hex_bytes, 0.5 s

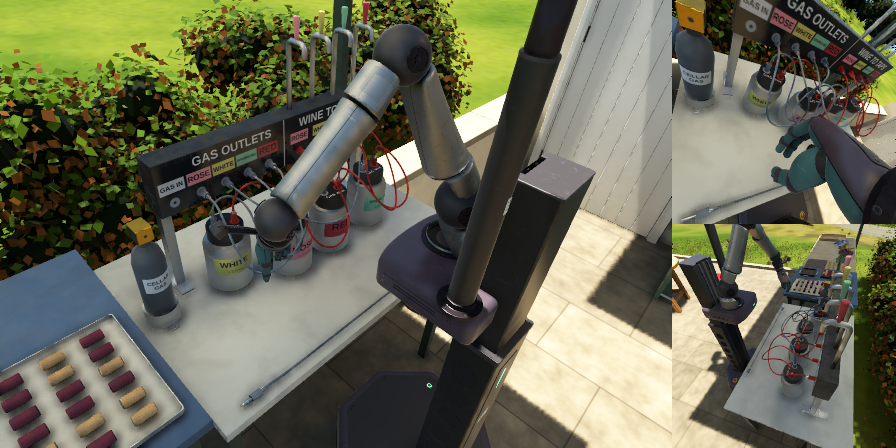R -117 701 710, -3 100 -9, -15 8 99, 20, tips 15 29 125, 24 64 125, 6 65 125, -10 40 66, -21 39 60. Base. Camera 993, 3 62 78, 100 -5 0

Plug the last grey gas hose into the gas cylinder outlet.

8C353CCEF7A27D345AC9B800800800800800800800800800800800800800800800800800800
